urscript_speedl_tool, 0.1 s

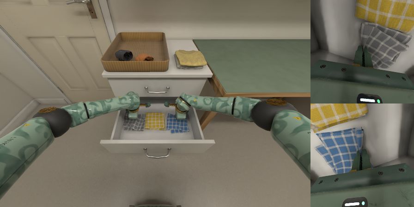R 146 590 384, -1 97 23, 2 -23 97, 3. L -135 589 387, -9 97 22, -1 22 -98, 3. Base. Head 0 50. Camera 1109, 0 77 64, 100 0 0

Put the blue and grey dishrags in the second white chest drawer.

speedl(in_tool([0.005, 0.010, 0.019, -0.04, 0.00, 0.01]), a=5) # right
rq_move(253) # right
speedl(in_tool([0.001, -0.017, 0.021, 0.04, 0.00, 0.00]), a=5) # left
rq_move(255) # left
set_base([0.000, 0.000, 0.00])
set_head([0.00, 0.00])
